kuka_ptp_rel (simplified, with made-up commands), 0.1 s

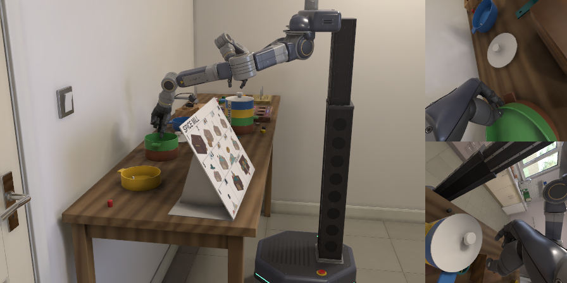R joints 21 65 -66 94 104 -91 -96, 360 43 233, 16 42 -89, -93 36 0, 27, tips 15 17 124, 15 76 126, 6 43 74, -10 40 66, -21 39 59. L joints 43 78 -98 44 101 -57 -78, 632 373 70, 14 39 -91, -36 87 32, 0, tips 16 -36 124, 25 -49 126, 6 -49 124, -10 -43 56, -22 -42 51. Torso joints 689. Base. Camera 87 2171 596, 17 -94 -28, -98 -18 0

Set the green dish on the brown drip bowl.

R: PTP_REL {A1 1.79, A2 -0.38, A3 0.33, A4 0.40, A5 -1.09, A6 0.82, A7 1.73}
R: GRIP(27.6)
L: PTP_REL {A1 -0.01, A2 0.02, A3 -0.02, A4 0.04, A5 -0.02, A6 0.01, A7 0.06}
L: SET_thumb({thumb_x -1.3, thumb_y 6.7, thumb_z 2.3})
L: SET_index({index_x 1.9, index_y -5.1, index_z 1.7})
L: SET_middle({middle_x 0.2, middle_y -1.5, middle_z 1.1})
